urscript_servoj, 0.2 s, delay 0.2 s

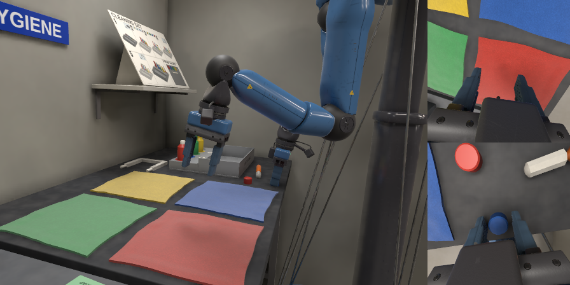R joints -61 -20 111 -9 -86 61, 229 -16 17, 17 0 -98, 0 -100 0, 42. L joints 32 -7 122 7 -105 -120, 378 375 143, 21 0 -98, -98 -1 -21, 56. Torso joints 757. Base. Camera 149 1000 312, 29 -94 -17, -95 -31 4
servoj([-1.0654, -0.3507, 1.9435, -0.1531, -1.5090, 1.0733]) # right
rq_move(142) # right
servoj([0.5666, -0.1149, 2.1374, 0.1178, -1.8395, -2.0903]) # left
rq_move(103) # left
set_torso([0.757])
set_base([0.000, 0.000, 0.0000])

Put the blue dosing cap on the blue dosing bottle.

servoj([-1.0626, -0.3482, 1.9362, -0.1504, -1.5057, 1.0703]) # right
